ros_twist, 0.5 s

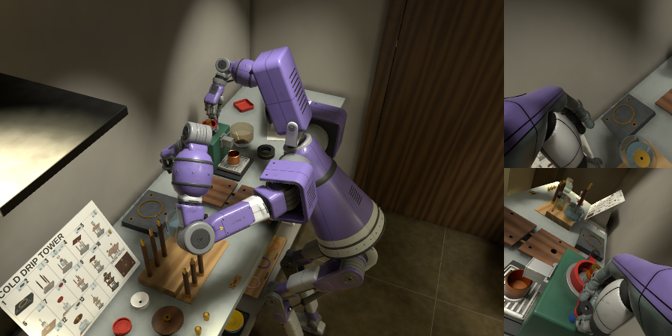R 584 -334 215, 0 0 -100, 14 99 0, 17, tips 15 31 125, 24 64 125, 6 63 126, -10 40 66. L 419 251 384, 0 0 -100, -99 15 0, 43, tips 15 -18 124, 24 -75 126, 6 -76 125, -10 -40 66. Base. Camera -230 1179 1313, 30 -71 -64, -92 -39 1

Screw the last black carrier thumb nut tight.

right_twist: {linear: {x: -0.001, y: 0.002, z: 0.000}, angular: {x: 0.00, y: 0.01, z: -1.84}}
right_gripper: {position: 0.000}
right_thumb: {thumb_x: 0.005, thumb_y: 0.049, thumb_z: -0.022}
right_index: {index_x: -0.003, index_y: -0.026, index_z: -0.010}
right_middle: {middle_x: -0.001, middle_y: -0.023, middle_z: -0.013}
right_ring: {ring_x: 0.000, ring_y: 0.000, ring_z: -0.009}
left_twist: {linear: {x: 0.000, y: 0.000, z: 0.000}, angular: {x: 0.00, y: 0.00, z: 0.00}}
left_gripper: {position: 0.042}
left_thumb: {thumb_x: 0.000, thumb_y: 0.000, thumb_z: 0.000}
left_index: {index_x: 0.000, index_y: 0.000, index_z: 0.000}
left_middle: {middle_x: 0.000, middle_y: 0.000, middle_z: 0.000}
left_ring: {ring_x: 0.000, ring_y: 0.000, ring_z: 0.000}
cmd_vel: {linear: {x: 0.000, y: 0.000}, angular: {z: 0.000}}
